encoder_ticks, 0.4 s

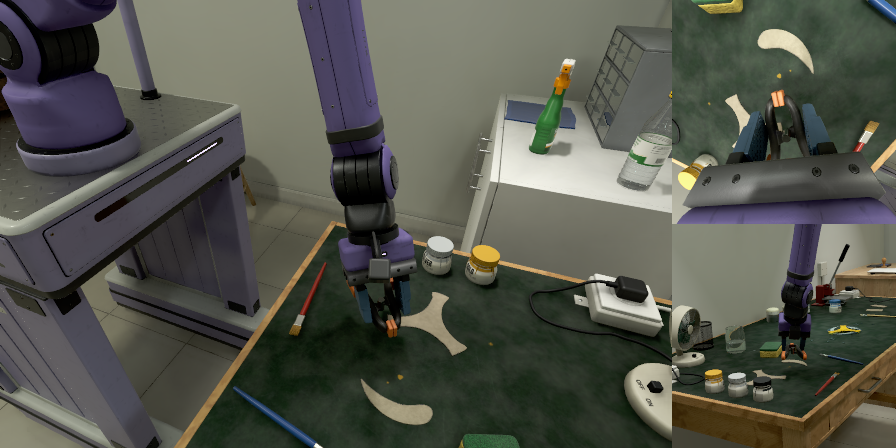R joints -4 52 -7 112 -95 10 -28, 836 -138 91, 29 -27 -92, -84 -53 -11, 45. Camera 904 -515 505, -29 76 -58, 93 36 1
2003,2635,1967,3322,969,2164,1735,45

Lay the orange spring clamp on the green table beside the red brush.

2168,2620,2104,3371,612,2205,1820,35
